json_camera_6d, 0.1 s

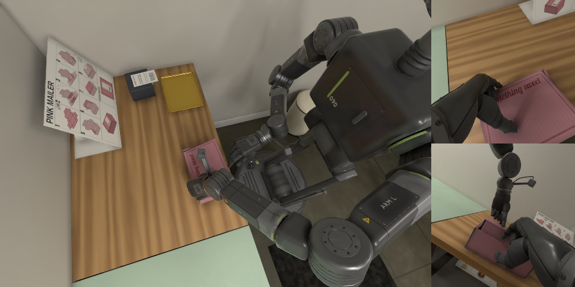R 75 82 831, -49 68 54, -72 2 -69, 20, tips 15 23 124, 15 72 125, 7 43 74, -10 40 66, -21 39 59. L -49 132 798, 19 -7 98, 88 -43 -20, 64, tips 14 8 124, 15 -98 126, 6 -43 74, -10 -40 66, -22 -39 59. Base. Camera 1665, 6 -43 -90
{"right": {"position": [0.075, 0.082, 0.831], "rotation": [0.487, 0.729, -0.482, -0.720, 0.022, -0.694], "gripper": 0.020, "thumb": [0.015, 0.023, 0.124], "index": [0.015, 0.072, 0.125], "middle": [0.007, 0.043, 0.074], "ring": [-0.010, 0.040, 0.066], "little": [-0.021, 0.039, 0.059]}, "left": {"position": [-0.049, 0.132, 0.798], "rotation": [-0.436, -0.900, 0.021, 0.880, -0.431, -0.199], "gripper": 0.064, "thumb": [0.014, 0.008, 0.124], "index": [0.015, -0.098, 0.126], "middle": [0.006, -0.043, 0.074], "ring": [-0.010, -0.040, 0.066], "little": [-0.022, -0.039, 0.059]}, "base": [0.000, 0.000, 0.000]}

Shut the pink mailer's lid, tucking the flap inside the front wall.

{"right": {"position": [0.087, 0.076, 0.830], "rotation": [0.458, 0.800, -0.387, -0.701, 0.057, -0.711], "gripper": 0.019, "thumb": [0.015, 0.023, 0.124], "index": [0.015, 0.072, 0.125], "middle": [0.007, 0.043, 0.074], "ring": [-0.010, 0.040, 0.065], "little": [-0.021, 0.039, 0.059]}, "left": {"position": [-0.046, 0.134, 0.806], "rotation": [-0.399, -0.917, 0.030, 0.910, -0.400, -0.112], "gripper": 0.048, "thumb": [0.012, 0.003, 0.124], "index": [0.015, -0.098, 0.126], "middle": [0.006, -0.043, 0.074], "ring": [-0.010, -0.041, 0.065], "little": [-0.021, -0.040, 0.059]}, "base": [0.000, 0.000, 0.000]}
